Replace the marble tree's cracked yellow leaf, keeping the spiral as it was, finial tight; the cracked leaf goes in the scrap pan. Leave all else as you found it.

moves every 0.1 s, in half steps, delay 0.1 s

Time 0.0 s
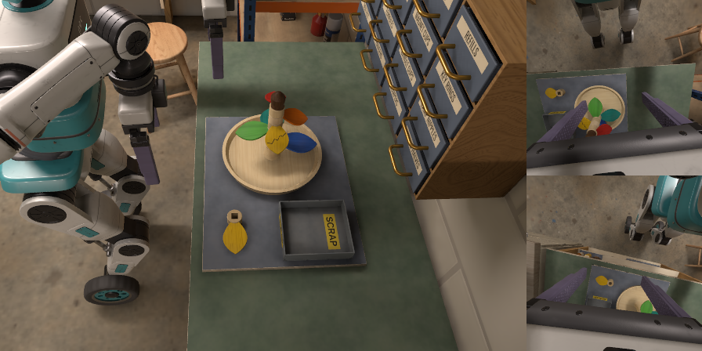C555 R460659373500600500486500599128e410609320 L485666452500600500486500599128e445610515

hold
B500500505
B499500516
B497500532
R501500502 B496500547
L499500504 B496500558
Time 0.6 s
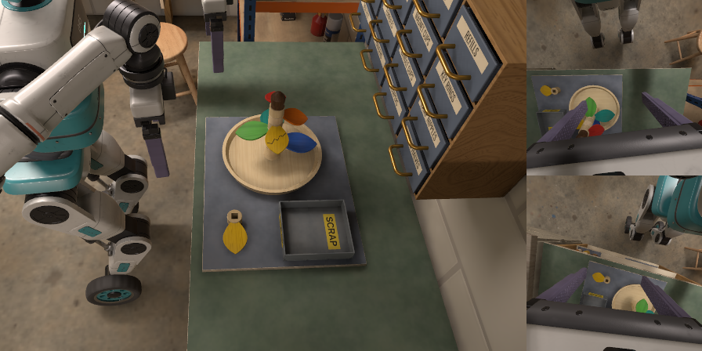C555 R465659381500600500477500597128e420609324 L483666461500600500477500597128e437610521

R500500502 B495500564
R500500502 B495499568
B495499567
B495500562
B496500552
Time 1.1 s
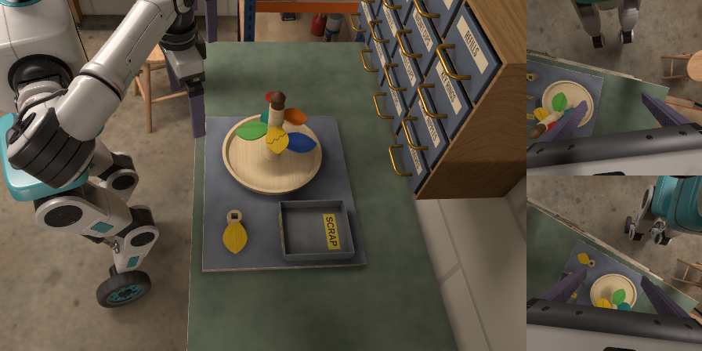C555 R475659405500600500453500588128e446609338 L472666488500600500453500588128e413610533

B497500540
B498500526
L502500496
R501500496
R501500496
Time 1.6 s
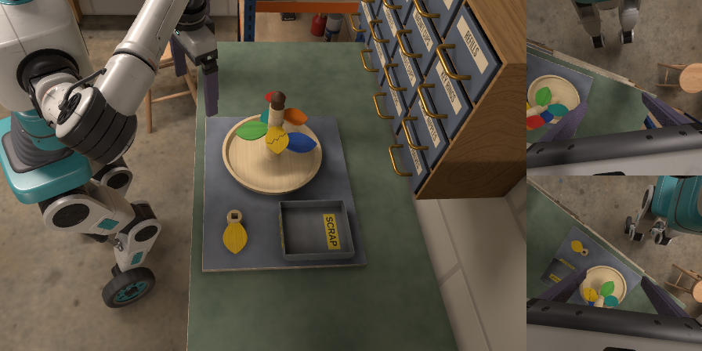C555 R477659414500600500446500584128e454609344 L467666495500600500446500584128e405610536

hold
hold
R502500500500510500460
R508502501500522500460
R513504506500540500460
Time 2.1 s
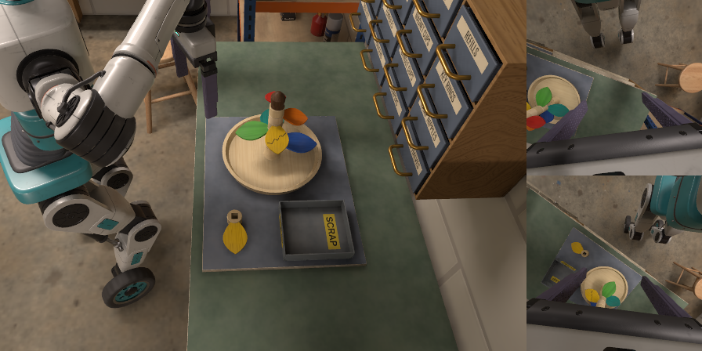C555 R478660413500600500453500588128e453609344 L467666495500600500446500584128e405610536

R517504508500558500500
R523506509500576500500
R527506510500590500460
R529508512500598498468
R531508512500602498500
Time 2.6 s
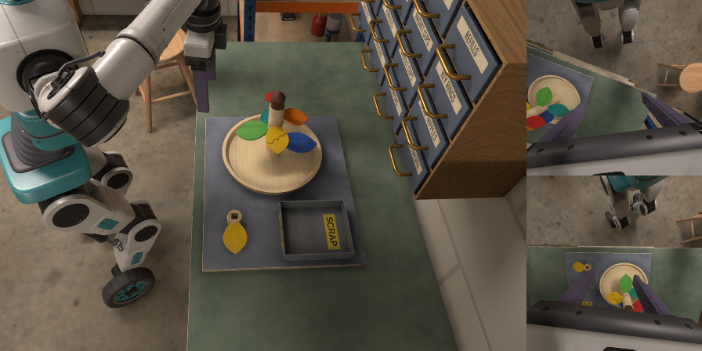C555 R484661416500600500527500596088e451601349 L467666495500600500446500584128e405610536

R531508512500602500500
R531508512500602500500e496472530
R531508512500600500500e507486523
R529508510500600498500e518500516
R531508510500602498500e521504513
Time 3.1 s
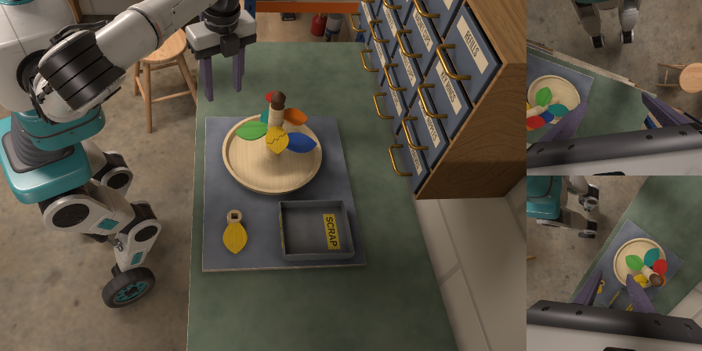C555 R493664419500600499595501531056e452595357 L467666495500600500446500584128e405610536

R531508512500602498500e522506515
R531506512500602498500e522506515
R531508512500602500500e520502517
R529508512500602500500e518502518
R529508512500602498500e520508515
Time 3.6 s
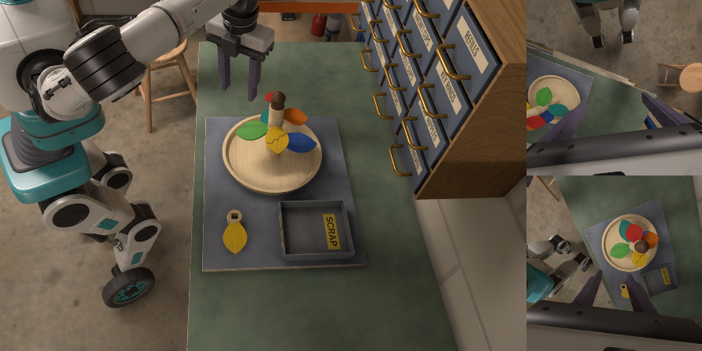C555 R501666423499600500579500438056e458596362 L467666495500600500446500584128e405610536

R531508512500602498500e524512513
R531508510500602500500e524512513
R531508510500600500500e518506518
R531508512500600498500e516504518
R529508512500602498500e518508516
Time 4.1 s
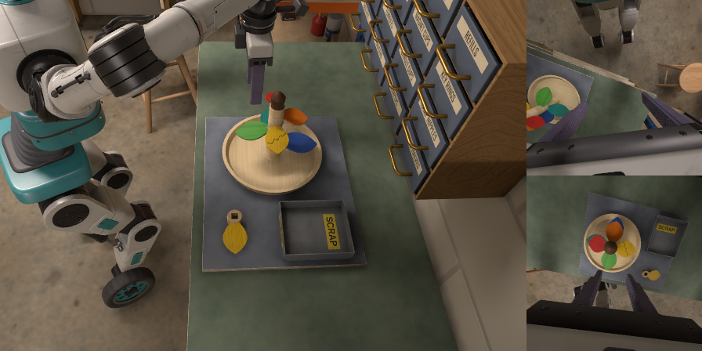C555 R510668426500600500493500400056e464598367 L467666495500600500446500584128e405610536

R529508512500602500500e520510517
R531508512500602500500e520510519
R531508512500602498500e520512519
R531508512500600498500e520514517
R529506510500596500500e517510520
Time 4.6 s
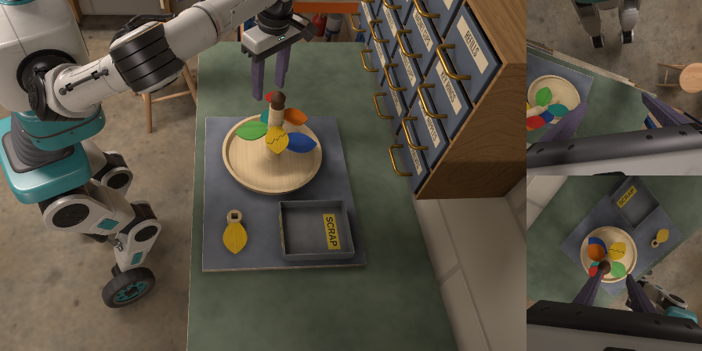C555 R518670429500600500414500450056e469601372 L467666495500600500446500584128e405610536

R525506509500584500500e516510518
R519504509500568500500e515510512
R513504506500548500500e509504509
R508502503500528500500
R504502501500512500500
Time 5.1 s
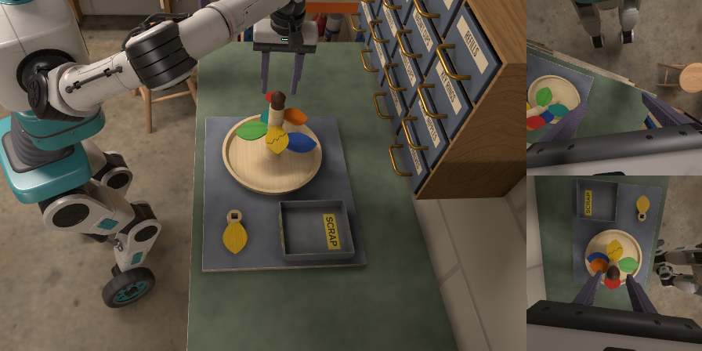C555 R523671431500600500400500504056e472603376 L467666495500600500446500584128e405610536

hold
R500500500
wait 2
R500506502500504498500
R499512504500508500500
R500524502500512500500
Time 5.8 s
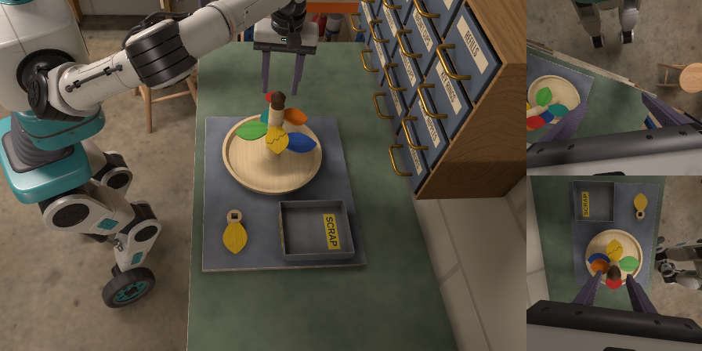C555 R523672431500600500400500508056e472603376 L467666495500600500446500584128e405610536

R500534502500518500500
R500540500500520500500
R500538500500518500500
R500528500500514500500
R500516500500510500500
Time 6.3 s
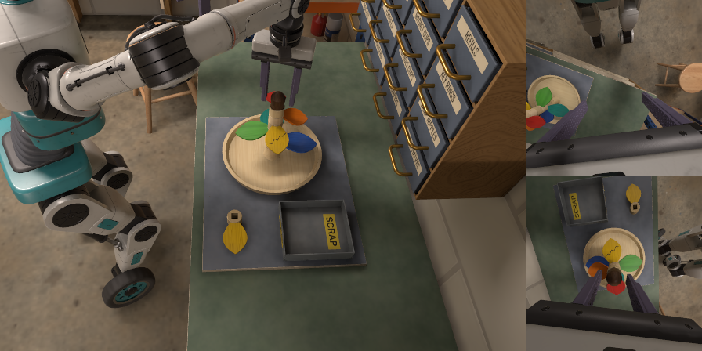C555 R523682432500600500403500524056e473604376 L467666495500600500446500584128e405610536

hold
hold
R500500500500500500468
hold
hold
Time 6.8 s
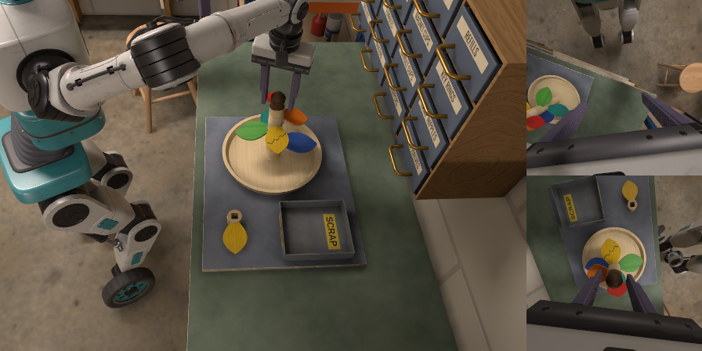C555 R523683432500600500404500527048e474604376 L467666495500600500446500584128e405610536

hold
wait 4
R500506500
R500510500500496500500
R500512500500474500500
R500512500500446500500e508518489
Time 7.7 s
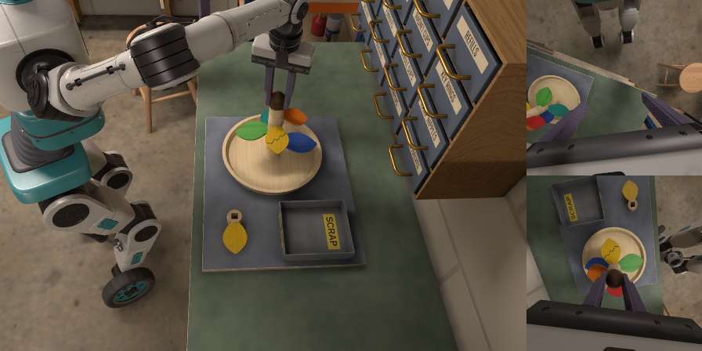C555 R523683432500600500402500520034e474604376 L467666495500600500446500584128e405610536

R500512500500420500500e512524487
R500512500500400500500e512524487
R500512500500392500500e509522489
R500512500500392500500e510522489
R500512500500390500500e510522489
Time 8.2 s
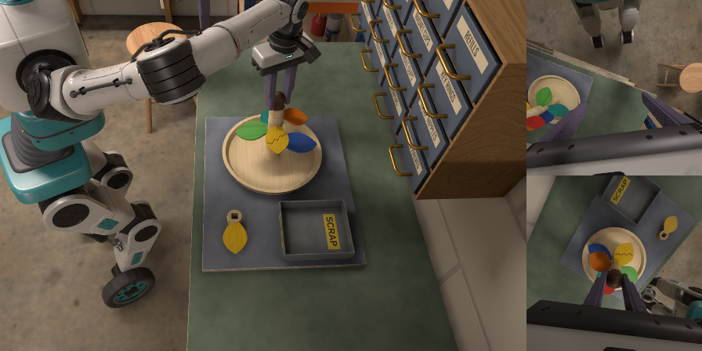C555 R523683432500600500424500435034e476610373 L467666495500600500446500584128e405610536

R500512500500390500500e509520491
R500512500500390502500e507520491
R500510500500390502500e507518493
R500510500500392502500e507518493
R500510500500392502500e507518493
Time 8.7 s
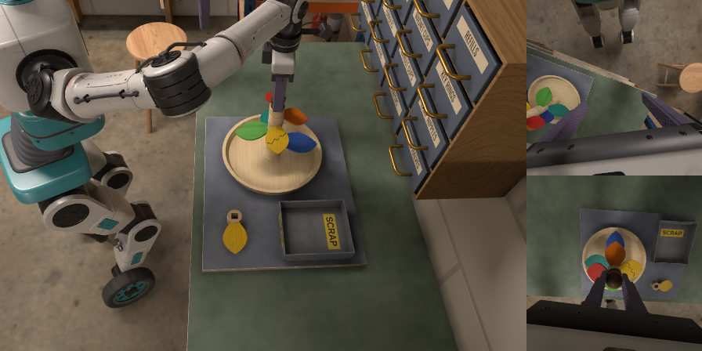C555 R523683432500600500517500401034e478614372 L467666495500600500446500584128e405610536

R500508500500390502500e506516497
R500508500500390502500e504514497
R500506500500390500500e505514495
R500506498500390500500
R500506498500390500500
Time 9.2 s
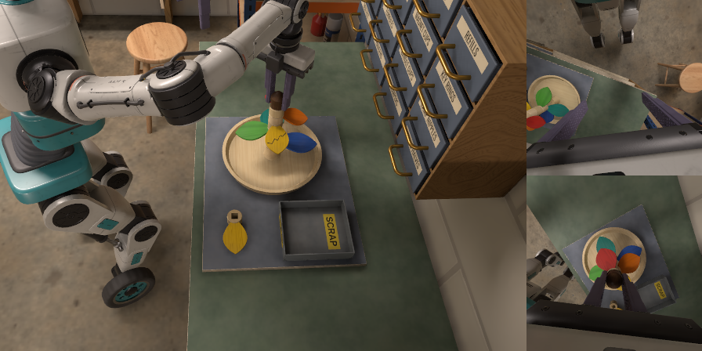C555 R523683432500600500594500465034e479617371 L467666495500600500446500584128e405610536

R500504500500392500500
R500504500500392500500
R500504498500390500500
R500504498500390500500
R500504498500390500500e500498502
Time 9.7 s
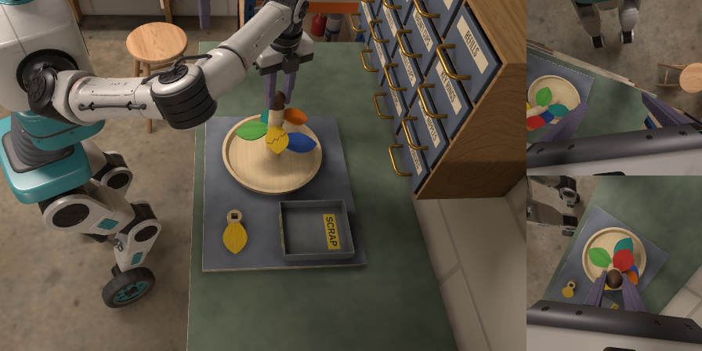C555 R523683432500600500578500563034e480619370 L467666495500600500446500584128e405610536

R500502498500390500500
R500502500500392500500
R500502500500392500500
R500502500500396500500e498494502
R500502500500412500500
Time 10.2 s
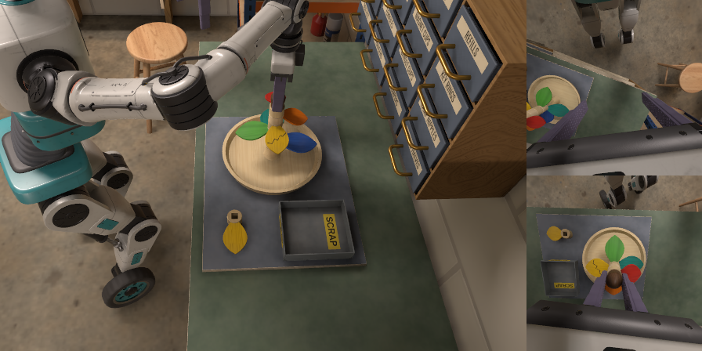C555 R523683432500600500487500599034e480618370 L467666495500600500446500584128e405610536

R500502500500434500510
R500502500500464500500
hold
hold
hold
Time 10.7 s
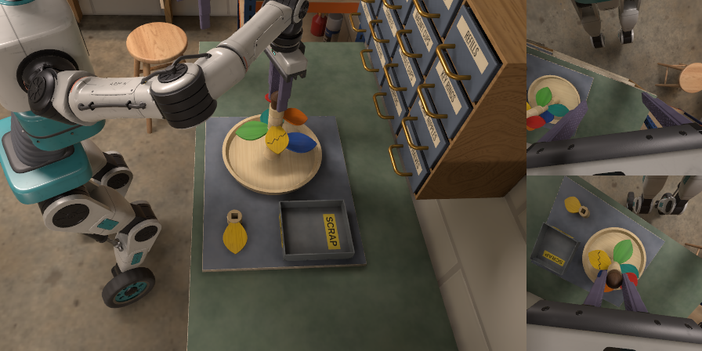C555 R523683432500600500457500590044e480618370 L467666495500600500446500584128e405610536

hold
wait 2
R500500500500524500500
R500500500500554500500
R500498500500580500500
R500498500500598500500
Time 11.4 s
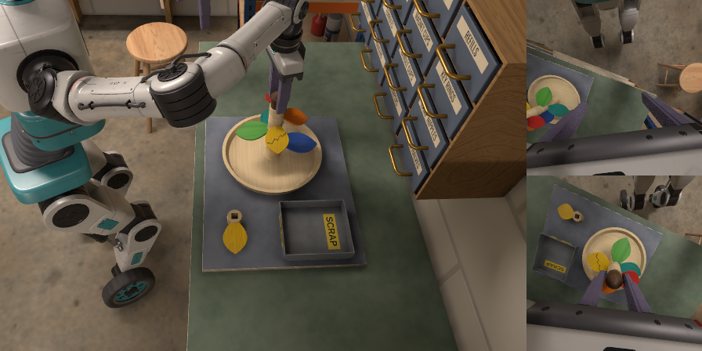C555 R523683432500600500484500599044e479617371 L467666495500600500446500584128e405610536

R500500500500606500500e498492502
R502500500500608500500
R500502498500608500500
R500500500500606500500
R500498502500606500500e495488505
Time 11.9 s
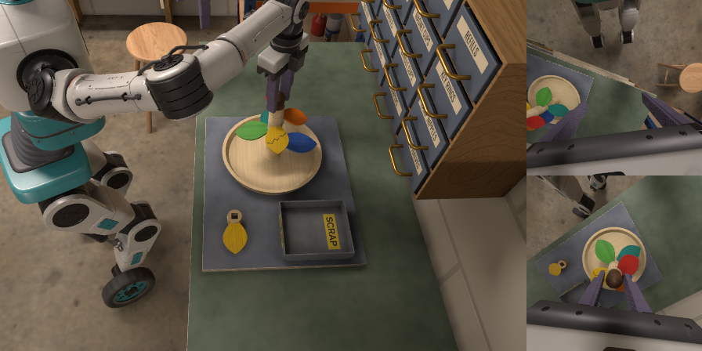C555 R523683432500600500575500566044e478613372 L467666495500600500446500584128e405610536

R500498500500608500500
R500500498500608500500
R500500500500608500500
R500498502500608500500e493486507
R500498500500608500500
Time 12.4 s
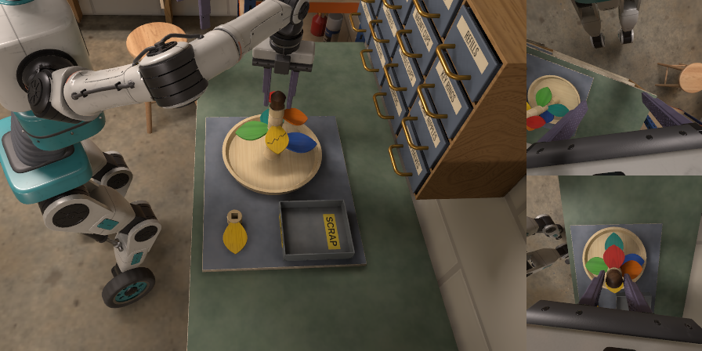C555 R523683432500600500595500469044e476609374 L467666495500600500446500584128e405610536

R500500500500608500500
R500500500500606500500
R500500500498606500500e498496502
R500500500498608500500
R500502500500608500500e502502498
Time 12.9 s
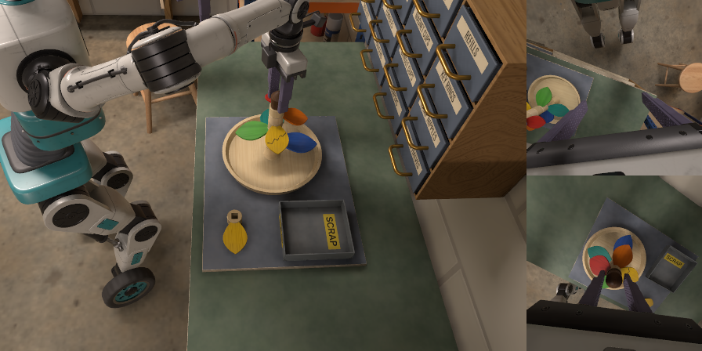C555 R523683432500600500522500403044e474605376 L467666495500600500446500584128e405610536

R500498500500608500500e501502496
R500500498500608500500e503504496
R500500500500608500500
R500502500500608500500e500502500
R500500502498606500500e500502500
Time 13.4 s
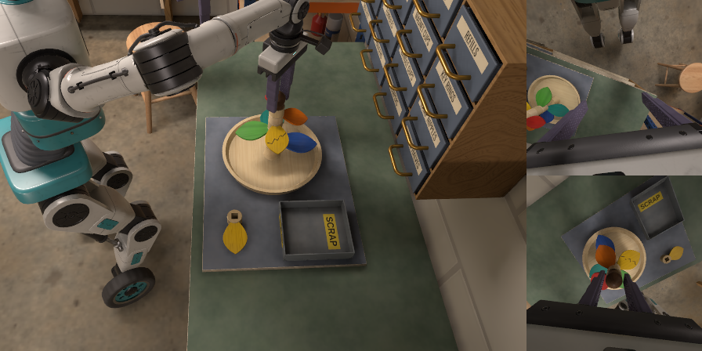C555 R523683432500600500427500431044e474606375 L467666495500600500446500584128e405610536

R500500500500608500500e502504498
R500498500500604500500
R500500498500586500500e497492506
R500500500500564500480
R500502500500536500500
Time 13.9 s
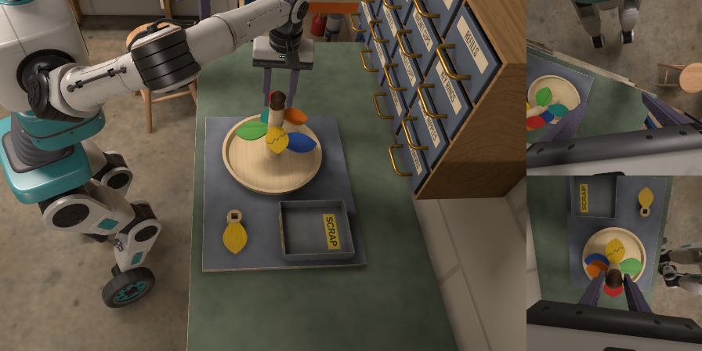C555 R523682432500600500401500516044e474604376 L467666495500600500446500584128e405610536

R500500500500510500500
R500500500500478500500
R500500500500448500500
R500500500500420500500
R500500500500402500500e511522489
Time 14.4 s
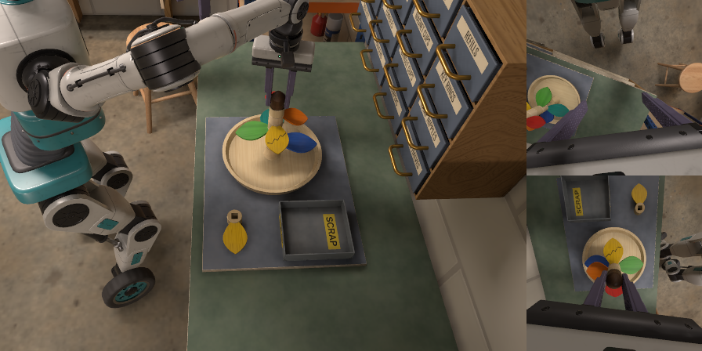C555 R523683432500600500400500499034e474606375 L467666495500600500446500584128e405610536

R500502500500394500500
R500502500500392500500
R500502500500392500500e509520491
R500502500500392500500
R498502500500392500500
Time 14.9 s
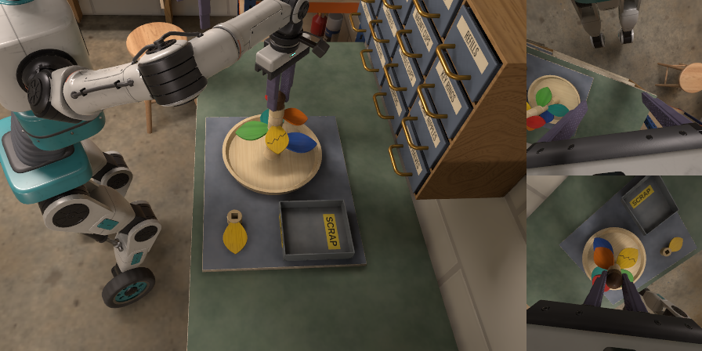C555 R523683432500600500448500414034e477611373 L467666495500600500446500584128e405610536

R498502500500392500500e507518493
R498502500500392500500
R498502500500392500500
R498502500500392500500e507516495
R498502500500392502500
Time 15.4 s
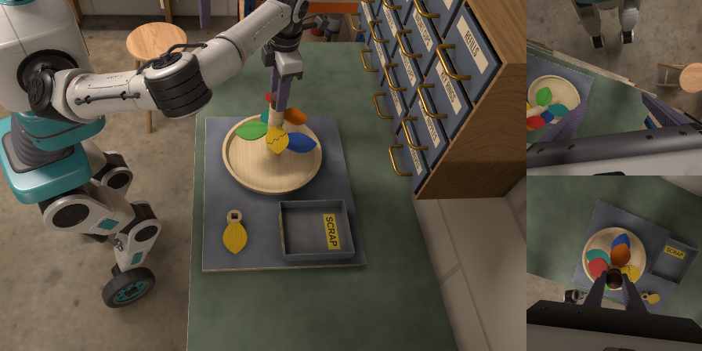C555 R523683432500600500547500412034e478615371 L467666495500600500446500584128e405610536

R498502498500392502500
R498502498500392500500e507516495
R498502498500392500500
R500502498500392500500
R500502498500392500500
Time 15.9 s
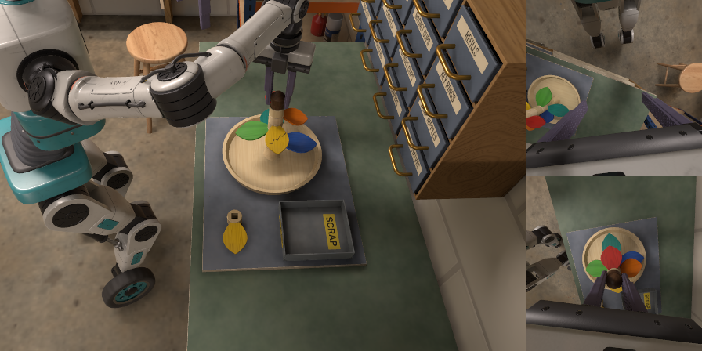C555 R523683432500600500600500496034e480618370 L467666495500600500446500584128e405610536

R500502498500392500500
R500502498500392500500
R500502498500392500500
R500502498500392500500e498492502
R500502498500392500500
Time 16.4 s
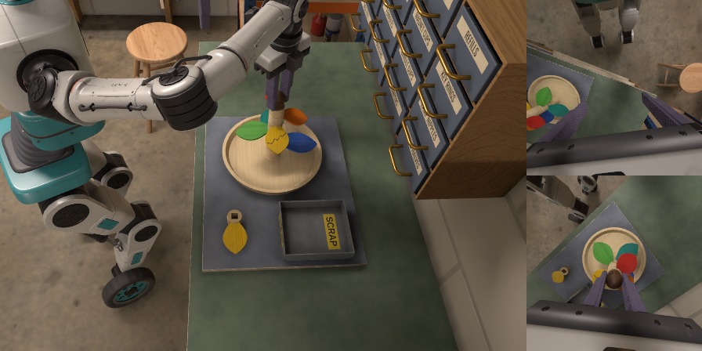C555 R523682432500600500554500584034e480618370 L467666495500600500446500584128e405610536

R500502498500392500500
R500502500500396500500e500496502
R500502500500414500500
R500502500500436500510
R500502500500464500500
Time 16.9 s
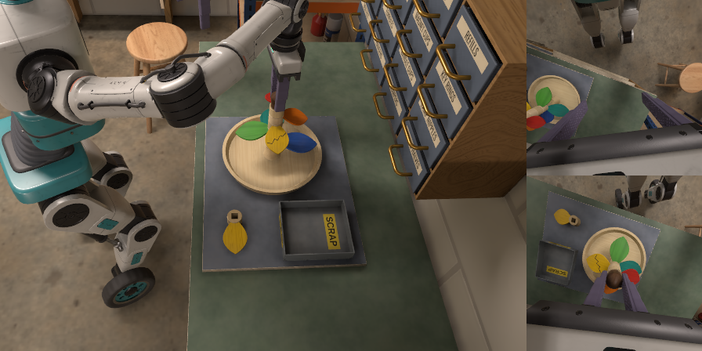C555 R523682432500600500467500594034e480618370 L467666495500600500446500584128e405610536

R500502500500488500500
hold
hold
hold
R500500500500526500500
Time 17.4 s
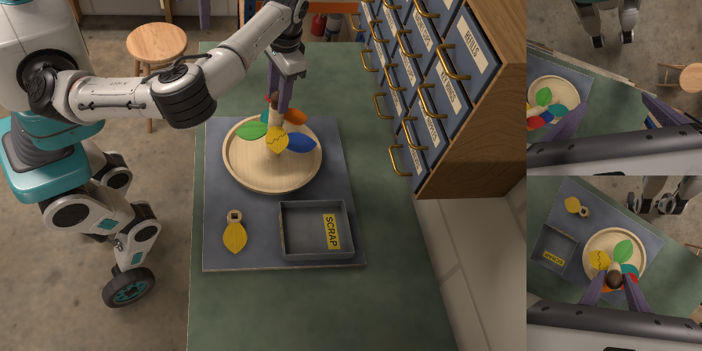C555 R523683432500600500457500590044e480618370 L467666495500600500446500584128e405610536

R502500500500554500500
R502498502500578500500
R500498500500598500500
R500498500500606500500e496492501
R500498500500608500500
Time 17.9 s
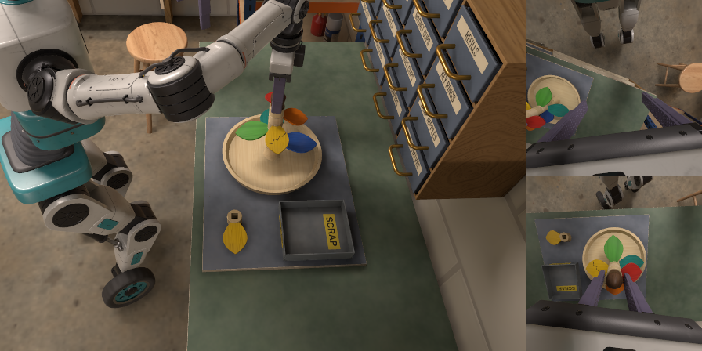C555 R523682432500600500533500595044e479615371 L467666495500600500446500584128e405610536

R500500500500608500500
R500500500500608500500
R500500500500606500500
R500500500500606500500e495488505
R500498500500608500500
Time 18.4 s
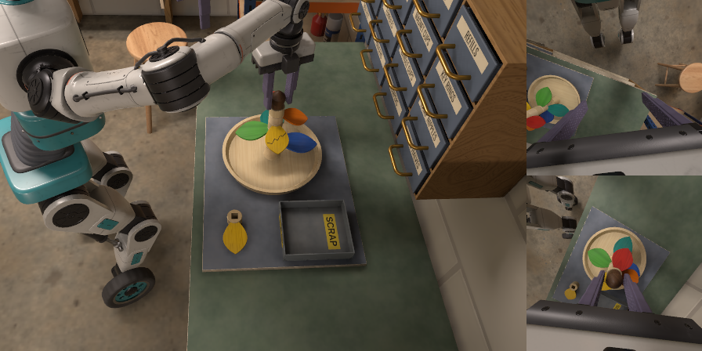C555 R523683432500600500598500521044e477611373 L467666495500600500446500584128e405610536

R500498500500608500500
R500498500500608500500
R500500500500608500500e493486507
R500500500500608500500
R500502500498608500500e493486507
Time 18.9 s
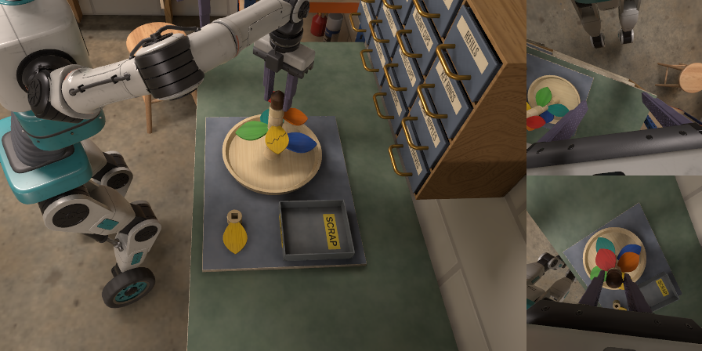C555 R523682432500600500567500426044e474606375 L467666495500600500446500584128e405610536

R500500502498606500500e498496502
R500500500500606500500e500500500
R500500498500608500500e500502498
R500498500500608500500e498498500
R500500500500608500500e500500498
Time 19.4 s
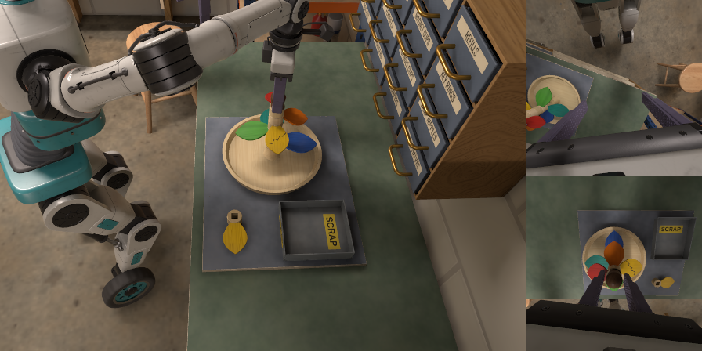C555 R523682432500600500471500404044e474606375 L467666495500600500446500584128e405610536

R500500500498608500500e500500500
R500502500498608500500e502502500
R500500500500608500500e500500500
R500500500500608500500e498500498
R500500500500604500500
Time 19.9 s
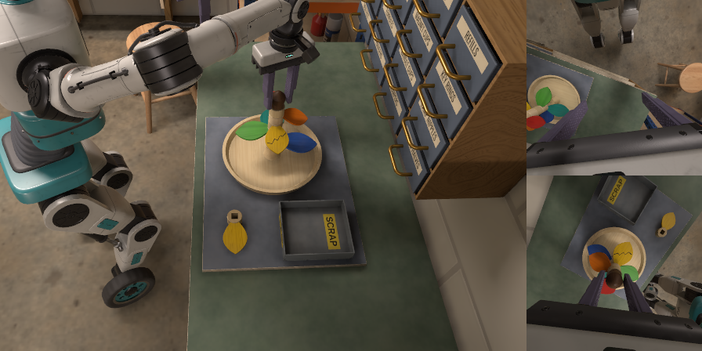C555 R523682432500600500403500476044e474606375 L467666495500600500446500584128e405610536

R500500500500586500500
R500498500500564500480e495492505
R500500500500536500500
R500502500500508500500
R500500500500478500500
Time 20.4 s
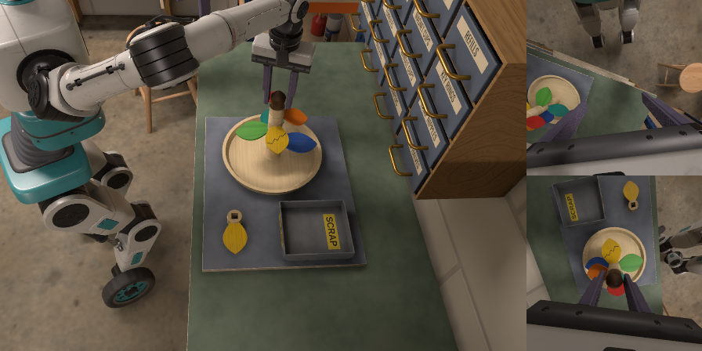C555 R523682432500600500403500525038e473604376 L467666495500600500446500584128e405610536

R500500500500450500500
R500500500500420500500
R500502500500400500500
R500502500500394500500e512522487
R500502500500392500500
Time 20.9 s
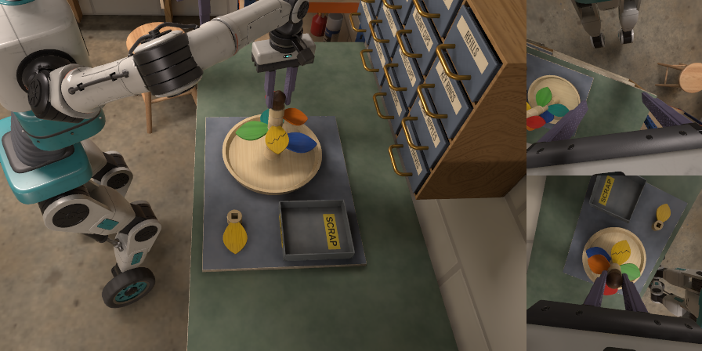C555 R523682432500600500413500451034e475608374 L467666495500600500446500584128e405610536

R500502500500392500500
R500502500500392500500e509520491
R500502500500392500500
R500502500500392500500
R500502500500392500500e507518493
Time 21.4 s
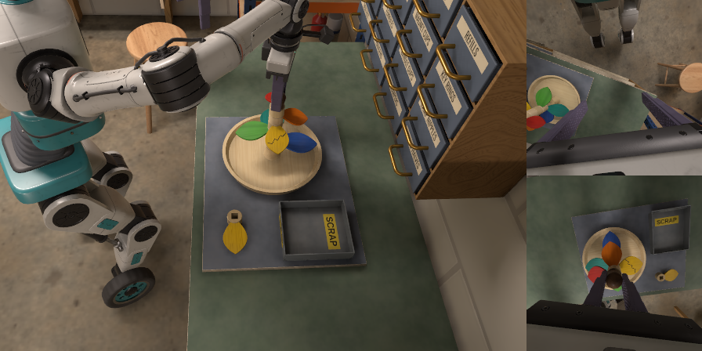C555 R523682432500600500498500400034e477612372 L467666495500600500446500584128e405610536

R500502500500392500500
R500502500500392500500
R500502500500392500500e507518495
R500502500500392500500
R500502500500392500500
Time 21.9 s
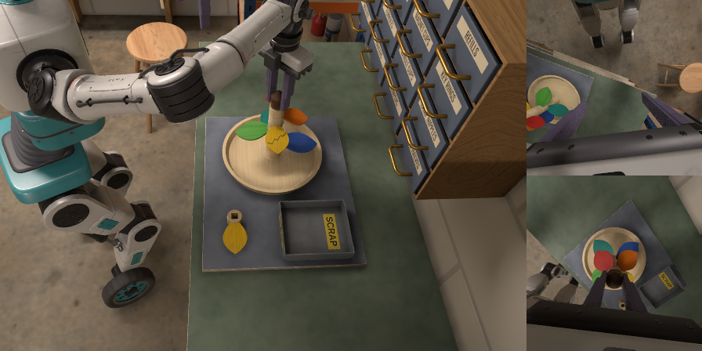C555 R523682432500600500585500447034e479617371 L467666495500600500446500584128e405610536

R500502500500392500500
R500502500500392500500e506516497
R500502500500392500500e502508498
R500502500500392500500
R500502500500392500500
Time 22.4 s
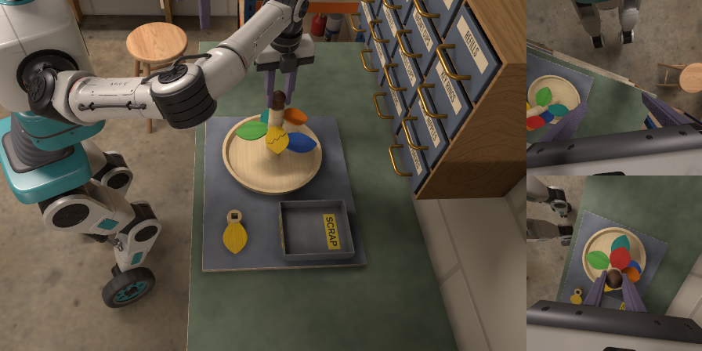C555 R523682432500600500589500546034e480618370 L467666495500600500446500584128e405610536

R500502500500392500500
R500502500500392500500e498492502
R500502500500392500500
R500502500500392500500
R500502500500396500500
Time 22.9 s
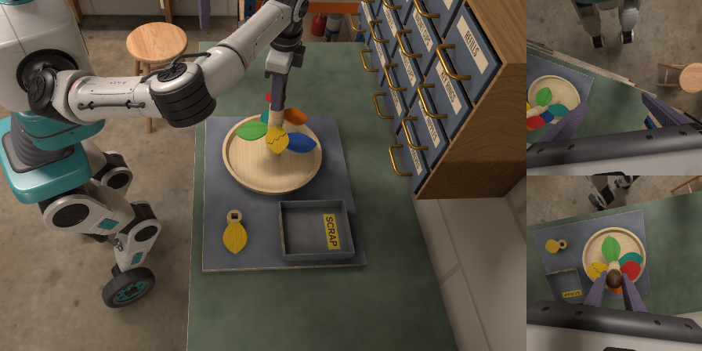C555 R523682432500600500506500600034e480618370 L467666495500600500446500584128e405610536

R500502500500412500500
R500502500500434500510
R500502500500464500500e504510499
hold
hold
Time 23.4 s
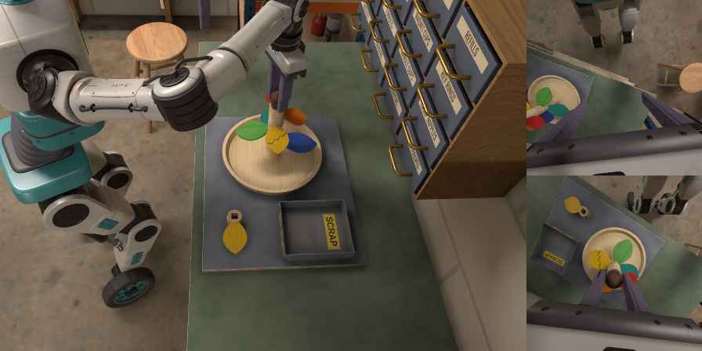C555 R523682432500600500456500590044e480620370 L467666495500600500446500584128e405610536

hold
hold
R500500500500526500500e496488503
R500500500500554500500
R500498500500580500500
R500498500500598500500
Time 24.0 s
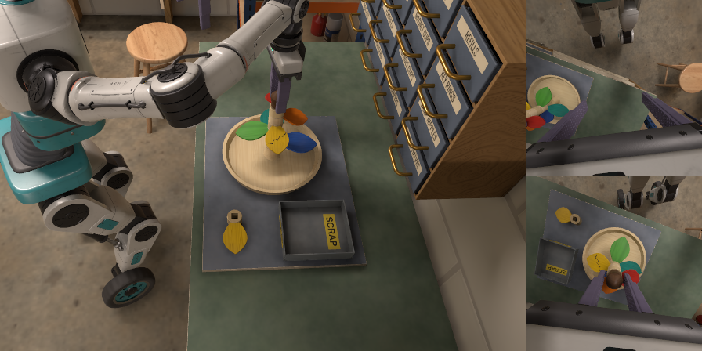C555 R523682432500600500493500600044e479617371 L467666495500600500446500584128e405610536

R500500500500606500500
R500500500500608500500
R500500500500608500500
R500498500500608500500
R500500500500608500500e498494502
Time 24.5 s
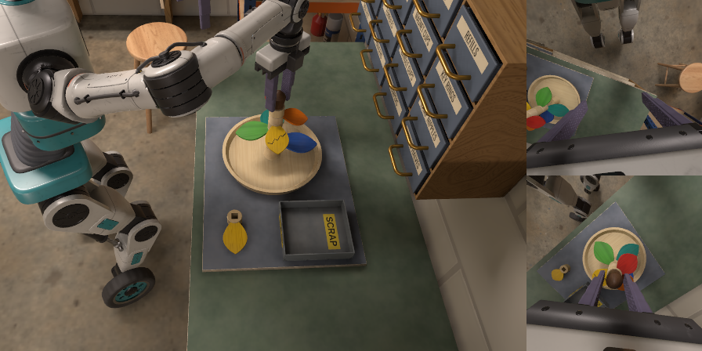C555 R523682432500600500582500558044e477612372 L467666495500600500446500584128e405610536

R500500500500608500500
R500500498500608500500
R500498500500608500500e495488505
R500498502500608500500
R500500500500608500500
